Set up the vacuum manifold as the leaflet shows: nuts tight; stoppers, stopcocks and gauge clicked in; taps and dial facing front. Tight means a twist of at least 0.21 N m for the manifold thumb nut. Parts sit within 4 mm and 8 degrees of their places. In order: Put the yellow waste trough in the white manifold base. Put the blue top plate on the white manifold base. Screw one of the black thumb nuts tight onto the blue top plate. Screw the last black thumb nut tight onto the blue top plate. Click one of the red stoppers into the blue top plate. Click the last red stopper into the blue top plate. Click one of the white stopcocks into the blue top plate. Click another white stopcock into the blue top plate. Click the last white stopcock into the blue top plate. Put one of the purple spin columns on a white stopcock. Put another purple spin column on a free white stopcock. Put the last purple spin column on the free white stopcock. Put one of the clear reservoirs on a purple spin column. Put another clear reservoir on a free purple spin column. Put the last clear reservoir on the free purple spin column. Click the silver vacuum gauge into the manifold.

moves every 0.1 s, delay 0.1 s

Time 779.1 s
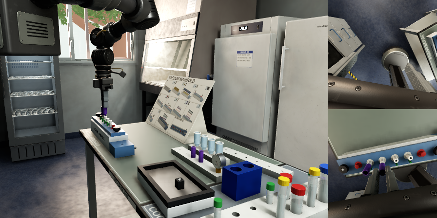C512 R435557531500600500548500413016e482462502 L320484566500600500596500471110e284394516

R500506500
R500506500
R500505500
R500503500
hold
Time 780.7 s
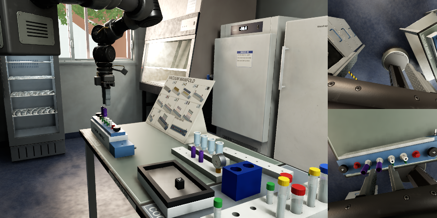C512 R439554528500600500549500413029e485460501 L320484566500600500596500471110e284394516

R546500466e544495472
R547505464499500500497e543499469
R546505465
R546504465
R546504464
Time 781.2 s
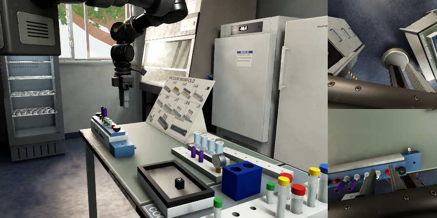C512 R462554511500600500549500413030e507458486 L321484566500600500596500471110e284394516

R547505464500499500500
R547505464
R547505465500499500504e532499450
R546505465e528498449
R545504465e526497446
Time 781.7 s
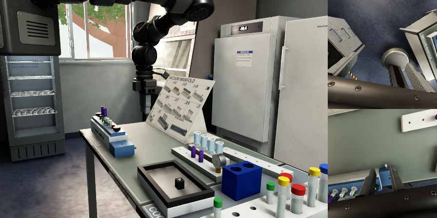C512 R485556493500600500550500414030e526459463 L321483566500600500596500471110e284394516

R545504465500500500497
R546504465
R547505464
R547505464
R546506465
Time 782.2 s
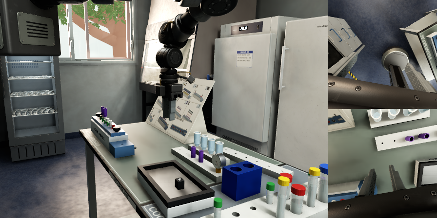C512 R507558476500600500550501414031e537459435 L321484566500600500596500471110e284394516

R542513468500499499500
R536521472
R527529480499499500504
R518534487
R509531494e499508509
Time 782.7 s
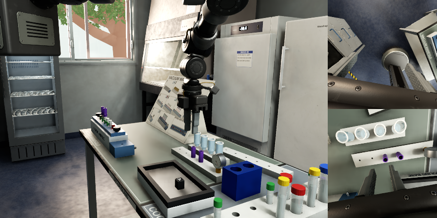C512 R525568463499600500551500414033e538462415 L320483566500600500596500471110e284394516

R503523498501500499497
R500512500
hold
hold
hold
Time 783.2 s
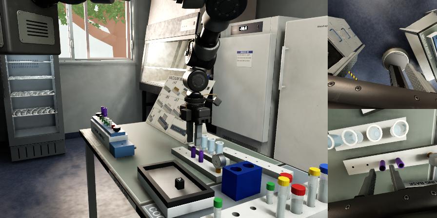C512 R526576462500600500552500414032e538464418 L320484566500600500596500471110e284394516

hold
hold
hold
hold
R500505500
R500511500
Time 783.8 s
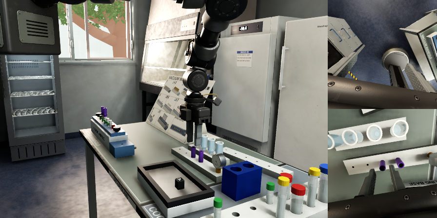C512 R526576462500600500551500414032e538464418 L320484566500600500596500471110e284394516

R500513500
R500511500
hold
R500502499
hold
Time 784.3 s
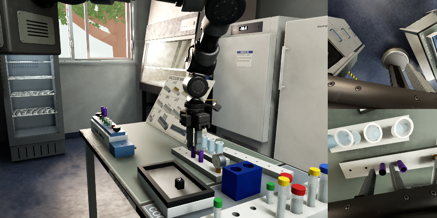C512 R527581462500600500551500414032e538467420 L321484566500600500596500471110e284394516

R500500500500500500477
hold
hold
hold
hold
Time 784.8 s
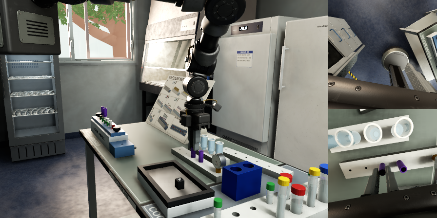C512 R527581462500600500551500414015e538467420 L321484566500600500596500471110e284394516

hold
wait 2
R500489500
R499476500
R498460501
R495450502
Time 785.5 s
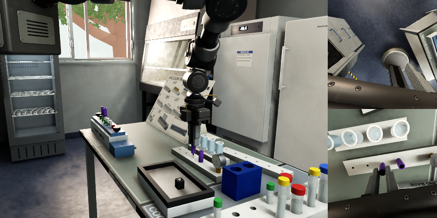C512 R527575462500600500551500414015e538465418 L321484566500600500596500471110e284394516

R488447508499501500500
R479452514
R468462522
R461473528499501500500
R455485532e497493551
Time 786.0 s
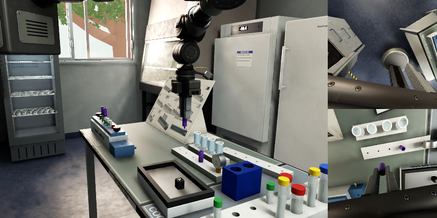C512 R517553468501600500551500414015e539458416 L321483566500600500596500471110e284394516

R452493533500501501500e494495557
R451497533500501501500e490497560
R451499533e485499561
R452499533500501500500e481498561
R451499533500502500500
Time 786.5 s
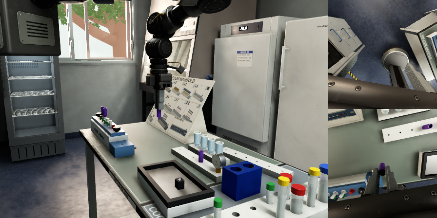C512 R494550484500600500549500413015e535456443 L321483566500600500596500471110e284394516

R452499532
R452499532
R452499533500501501500e464492554 Le500500500
R453499532e461488551
R452498533501502500500
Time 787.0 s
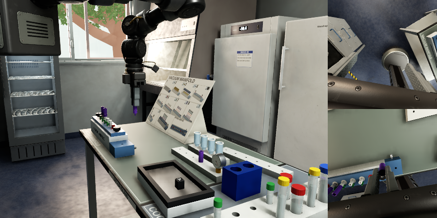C512 R470550500500600499547499412015e520456472 L321484566500600500596500471110e284394516

R452499532
R452499532500501500500
R453500532500501500500
R457505529
R465511524501501500500
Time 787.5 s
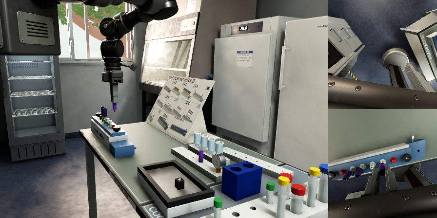C512 R447549516501600499545499411015e499455493 L320484566500600500596500471110e284394516

R478515514e477510514
R491515506e489510506
R499511501e497507501
R501504500500500501500e500502500 Le500497501
hold
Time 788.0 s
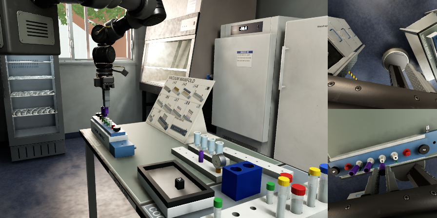C512 R439555521500600500544500410015e489459499 L321483566500600500596500471110e284394516

hold
hold
hold
R501504501500500500509
R503507502
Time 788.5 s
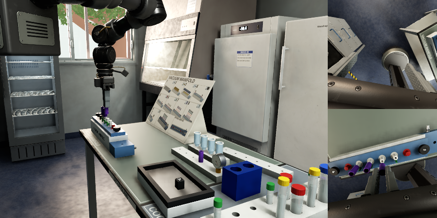C512 R439555521500600500544500410015e489459499 L320484566500600500596500471110e285394516

hold
R501502500500500500509
R500500500500500500509
R500500499500500500509
R500500500500500500509
R500500500500500500509
